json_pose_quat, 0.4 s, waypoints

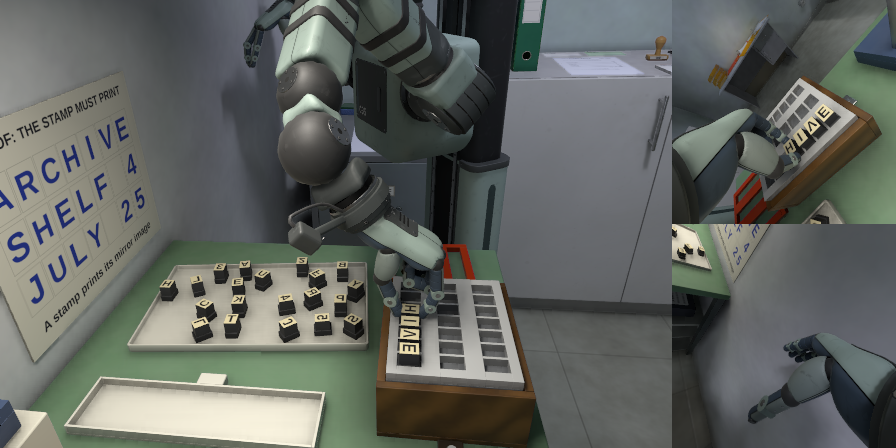R 282 -141 250, 0 0 -100, 100 0 0, 81, tips 13 -10 103, 18 89 104, 3 90 105, -11 90 102. L 331 531 90, 1 0 -100, 87 -49 1, 5, tips 12 -27 103, 13 -52 105, 6 -37 53, -9 -36 47. Base. Camera 547 906 425, -30 -83 -47, -93 37 -5
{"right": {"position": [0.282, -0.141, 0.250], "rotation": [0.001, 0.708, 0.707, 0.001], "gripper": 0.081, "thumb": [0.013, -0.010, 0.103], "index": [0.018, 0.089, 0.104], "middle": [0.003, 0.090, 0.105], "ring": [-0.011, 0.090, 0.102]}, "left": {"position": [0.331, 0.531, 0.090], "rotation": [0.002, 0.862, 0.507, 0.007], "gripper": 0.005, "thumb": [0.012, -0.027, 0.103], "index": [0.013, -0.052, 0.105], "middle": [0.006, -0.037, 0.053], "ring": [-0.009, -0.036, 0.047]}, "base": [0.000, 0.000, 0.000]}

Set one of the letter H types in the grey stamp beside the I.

{"right": {"position": [0.283, -0.140, 0.251], "rotation": [0.002, 0.708, 0.707, 0.000]}, "left": {"position": [0.331, 0.531, 0.089], "rotation": [0.001, 0.862, 0.507, 0.006], "gripper": 0.006, "thumb": [0.012, -0.026, 0.103], "index": [0.013, -0.053, 0.105], "middle": [0.006, -0.038, 0.053]}}
